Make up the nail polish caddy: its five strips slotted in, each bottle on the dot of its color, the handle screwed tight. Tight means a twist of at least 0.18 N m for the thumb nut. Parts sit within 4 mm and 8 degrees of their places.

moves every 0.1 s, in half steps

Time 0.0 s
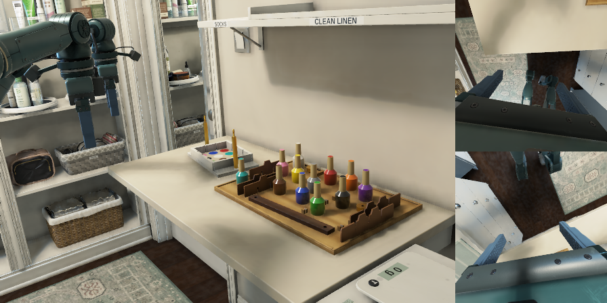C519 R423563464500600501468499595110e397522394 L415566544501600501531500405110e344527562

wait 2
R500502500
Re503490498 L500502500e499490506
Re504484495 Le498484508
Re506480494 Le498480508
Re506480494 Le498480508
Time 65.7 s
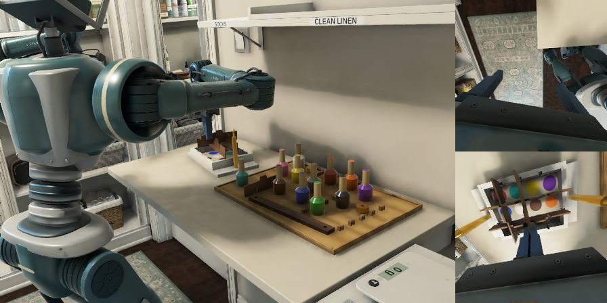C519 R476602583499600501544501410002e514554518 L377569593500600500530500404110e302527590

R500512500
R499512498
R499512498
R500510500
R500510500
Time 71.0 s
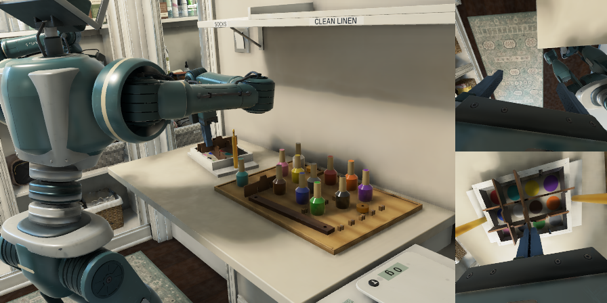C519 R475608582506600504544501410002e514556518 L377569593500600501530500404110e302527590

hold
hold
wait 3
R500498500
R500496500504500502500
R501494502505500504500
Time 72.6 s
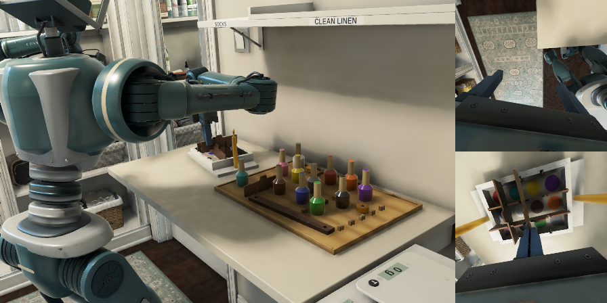C519 R475607583504600508544505410002e515556516 L377569593500600500530500404110e302527590

R501500497
hold
R501500497497500499500
R502502499494500499500
R501504502493500497500
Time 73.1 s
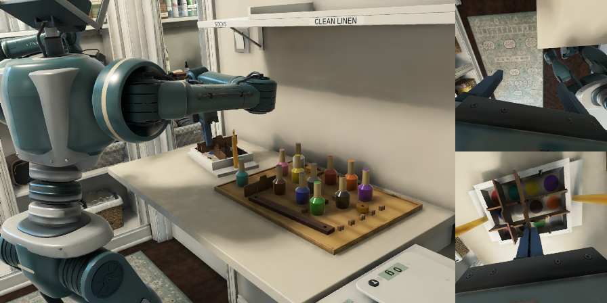C519 R475607582504600506544504410002e515556516 L377569593500600500530500404110e302527590

R501504502495500496500
R501504502
hold
R501502502
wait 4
R500500500
R500496500497500499500
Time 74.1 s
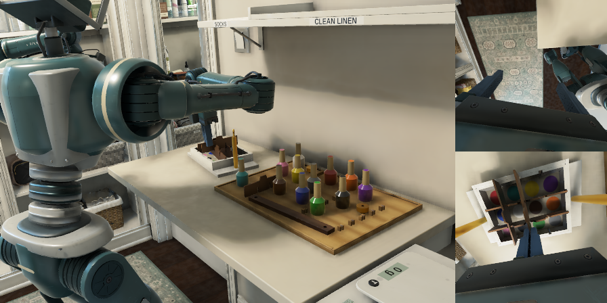C519 R476608582506600504544501410002e514556518 L377569593500600500530500404110e302527590

R500492500496500498500
R497488499496500498500
R499490498496500498500
hold
R500498500
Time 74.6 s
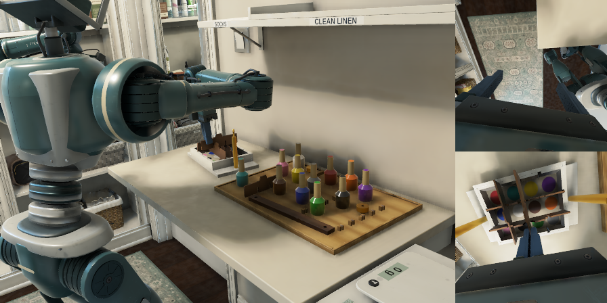C519 R475606582507600501544497410002e513555519 L377569593500600500530500404110e302527590

hold
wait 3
R497502499497500499500
R497506499496500498500
R497508499496500498500
R498510501
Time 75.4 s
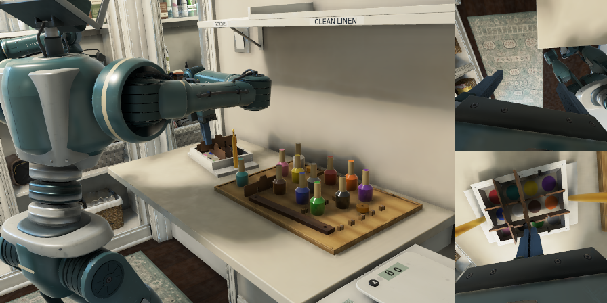C519 R475607583508600498544495410002e512555520 L377569593500600500530500404110e302527590

R500512500
R500510500
hold
hold
hold
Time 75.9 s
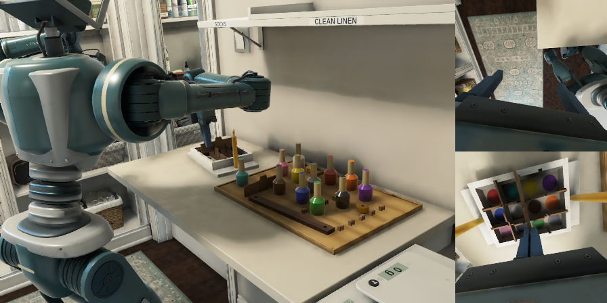C519 R475609583508600498544495410002e512556521 L377569593500600500530500404110e302527590

hold
hold
R501500502503500501500
R504502502509500503500
R504502502511502505500
hold
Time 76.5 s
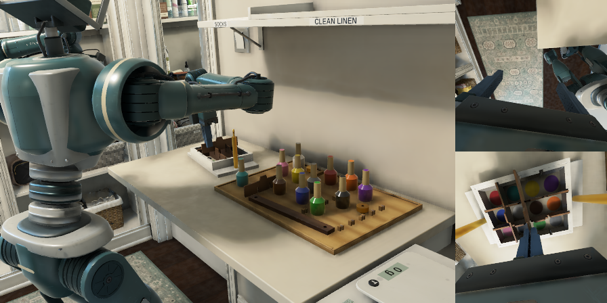C519 R475609583506600503543500410002e514557518 L377569593500600500530500404110e302527590

R500500500501500502500
hold
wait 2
R500502500
R500504500
R500508500
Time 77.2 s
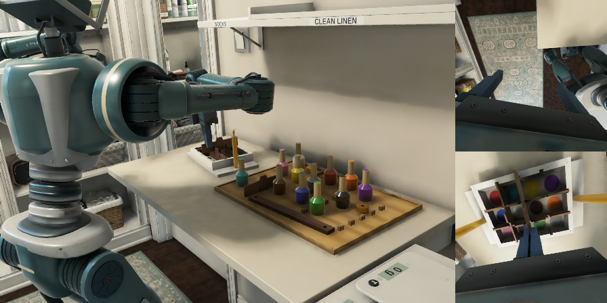C519 R475609583506600504543501410002e514557518 L377569593500600500530500404110e302527590

R500510500
R500512500
R500512500
R500512500
R500512500
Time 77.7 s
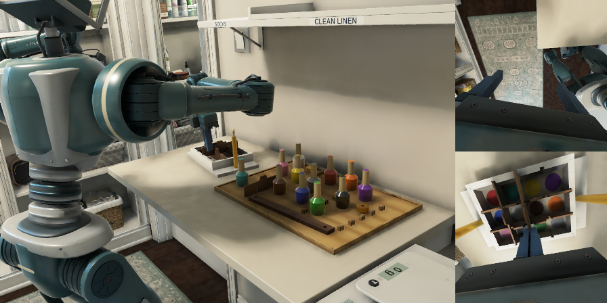C519 R476612583506600503543501410002e514558518 L377569593500600500530500404110e302527590

R500512500
R500512500
R500510500
R500510500
R500512500
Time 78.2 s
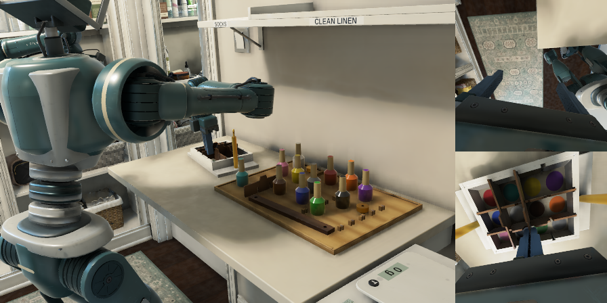C519 R475615583506600503543501410002e514560518 L377569593500600500530500404110e302527590

R500512500
R500510500
hold
R500500500
hold
hold
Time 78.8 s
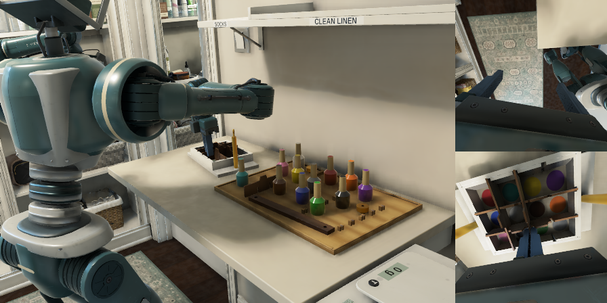C519 R475616583506600504543501410002e514560518 L377569593500600500530500404110e302527590

hold
hold
hold
R500500500500500500516
hold
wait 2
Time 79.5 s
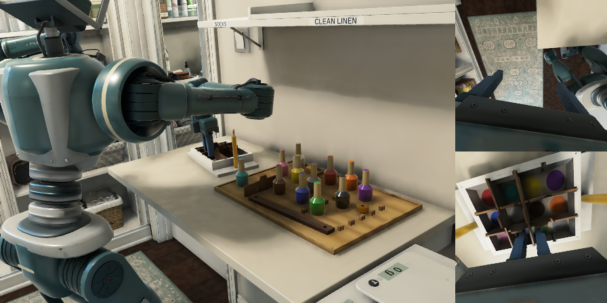C519 R475616583506600504543501410018e514560518 L377569593500600500530500404110e302527590

R500494500
R500478500
R499464496500500500514
R499460484500498500500
R501462463
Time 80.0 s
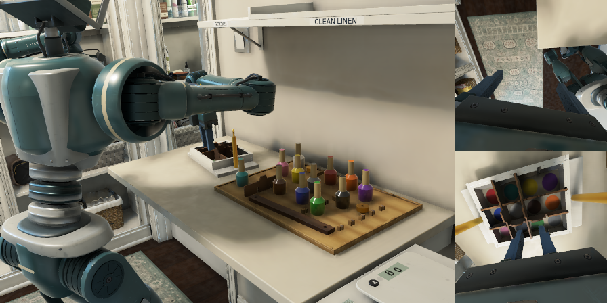C519 R475609581505600504544501410032e515558517 L377569593500600500530500404110e302527590

R508464437498498501500
R516466419499496503500
R526470410498494501500
R537474408497494502500
R546478411497494502500
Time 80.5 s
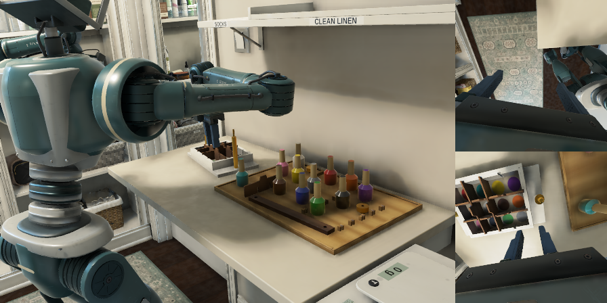C519 R482601558504600503548501412032e524554499 L377569593500600500530500404110e302527590

R555482414497494502500
R560486418497494502500
R564492420497494502500
R568494422497494502500
R569498424497494502500
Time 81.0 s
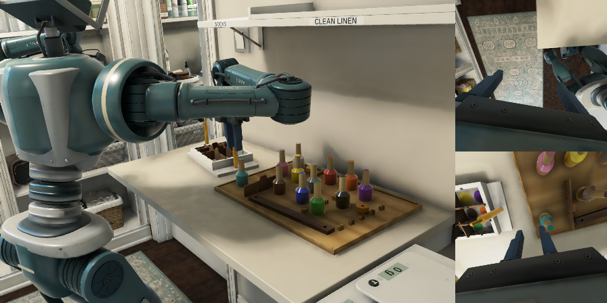C519 R497598539502600502552500415032e528552470 L377569593500600500530500404110e302527590

R569502424498494504500
R566508426498494504500
R558516432498494501500
R545520441498496501500
R527522462
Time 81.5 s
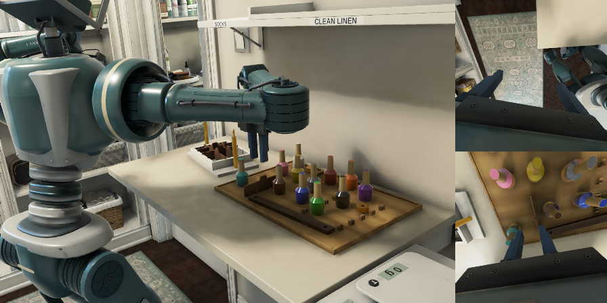C519 R513601520500600501557501418032e523549445 L377569593500600500530500404110e302527590

R514520481497498499500
R506512494
R502504499500500500500
hold
hold
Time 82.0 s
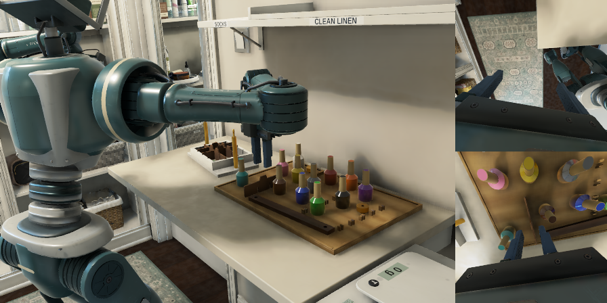C519 R515603517500600500557500418032e522549442 L377569593500600500530500404110e302527590

hold
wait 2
R500508500500500500488
R500516500
R500520500
R500520500
